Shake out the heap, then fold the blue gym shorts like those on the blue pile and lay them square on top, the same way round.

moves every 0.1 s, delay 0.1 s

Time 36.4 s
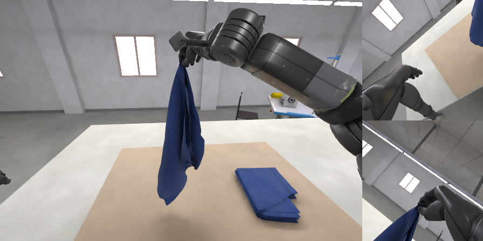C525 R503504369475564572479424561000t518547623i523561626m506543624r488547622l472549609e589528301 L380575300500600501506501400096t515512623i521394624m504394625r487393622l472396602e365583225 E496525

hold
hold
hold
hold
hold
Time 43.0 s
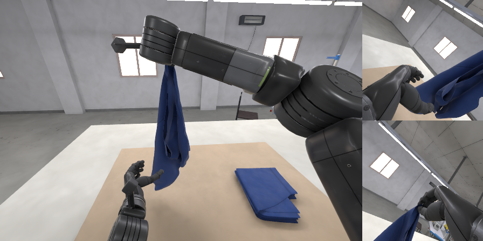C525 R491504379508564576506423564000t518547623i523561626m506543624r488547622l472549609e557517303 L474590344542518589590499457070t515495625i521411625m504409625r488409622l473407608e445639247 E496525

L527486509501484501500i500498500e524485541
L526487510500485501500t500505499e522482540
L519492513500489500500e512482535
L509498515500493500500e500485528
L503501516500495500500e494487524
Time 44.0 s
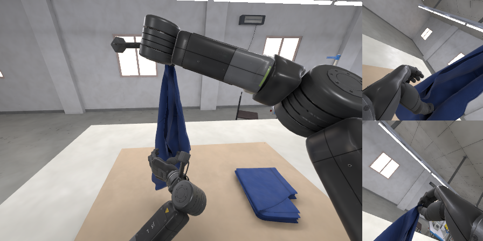C525 R491504379508564576506423564000t518547623i523561626m506543624r488547622l472549609e557516302 L486586359513518598599500486073t515497624i521410625m504410625r488409622l473407608e451624276 E496525

L500498498500500500500
hold
L500499499
hold
hold
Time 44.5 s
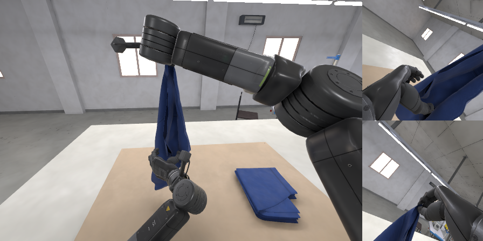C525 R491504379508564576506423564000t518547623i523561626m506543624r488547622l472549609e558516302 L486586359513518598599500486073t515497624i521410625m504410625r488409622l473407608e451624276 E496525

hold
hold
hold
hold
hold
hold
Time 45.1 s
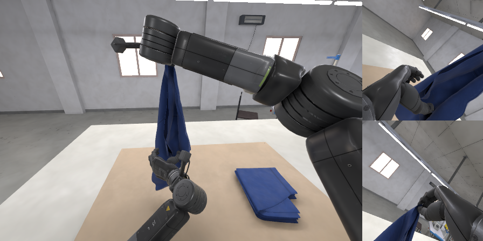C525 R491504379508564576506423564000t518547623i523561626m506543624r488547622l472549609e558516302 L486586359513518598599500486073t515497624i521410625m504410625r488409622l473407608e451624276 E496525

hold
hold
hold
hold
hold
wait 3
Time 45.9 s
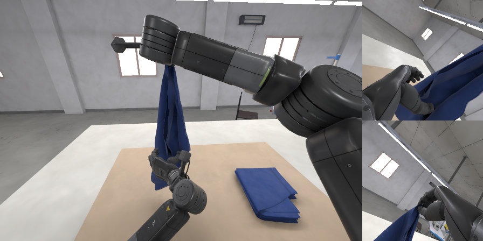C525 R491504379508564576506423564000t518547623i523561626m506543624r488547622l472549609e558516302 L486586359513518598599500486073t515497624i521410625m504410625r488409622l473407608e451624276 E496525

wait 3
Lt500498500i500501500m500501500r500501500
Lt500494500i500505500m500505500r500505500l500503501
Lr500505500
Lt500495500i500505500m500505500r500505500l500507501
Lt500495500i500505500m500505500r500505500l500507501
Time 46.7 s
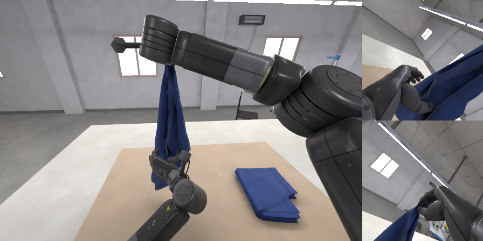C525 R491504379508564576506423564000t518547623i523561626m506543624r488547622l472549609e558516302 L486586359513518598599500486063t515492624i521414625m504414625r488413622l473410609e451624276 E496525

Lt500495500i500505500m500505500r500505500l500506500
Lt500496500i500505500m500505500r500505500l500505500
Lt500496500i500505500m500505500r500505500l500504500
Lt500496500i500505500m500505500r500505500l500505500
Lt500496500i500505500m500505500r500505500l500505500
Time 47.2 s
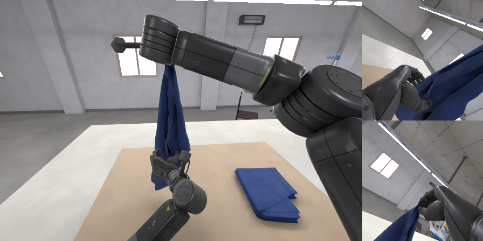C525 R491504379508564576506423564000t518547623i523561626m506543624r488547622l472549609e558516302 L486586359513518598599500486049t515486624i521422625m504422625r488421622l473420609e451624276 E496525

Lt500496500i500505500m500505500r500505500l500504500
Lt500496500i500505500m500505500r500505500l500505500
Lt500496500i500505500m500505500r500505500l500505500
Lt500496500i500505500m500505500r500505500l500505500
Lt500496500i500505500m500505500r500505500l500505500
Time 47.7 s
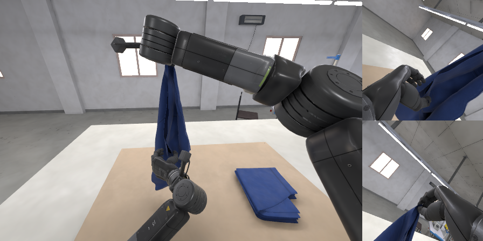C525 R491504379508564576506423564000t518547623i523561626m506543624r488547622l472549609e558516302 L486586359513518598599500486034t515480624i521430626m504430625r488429622l473428609e451624276 E496525

Lt500496500i500505500m500505500r500505500l500505500
Lt500496500i500506500m500505500r500505500l500505500
Lt500496500i500506500m500505500r500505500l500505500
Lt499496500i500506500m500505500r500505500l500505500
Lt499495500i500506500m500505500r500505500l500505500
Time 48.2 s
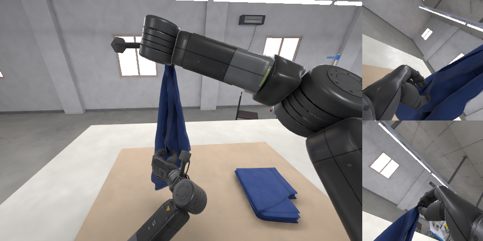C525 R491504379508564576506423564000t518547623i523561626m506543624r488547622l472549609e558516302 L486586359513518598599500486020t516474624i521439626m504438626r488437622l472436609e451624276 E496525

Lt500495500i500506500m500505500r500505500l500505500
Lt500495500i500506500m500505500r500505500l500505500
Lt500495500i500506500m500506500r500505500l500505500
Lt500495500i500507499m500506500r500505500l500505500
Lt500495500i500507498m500506499r500505500l500506500
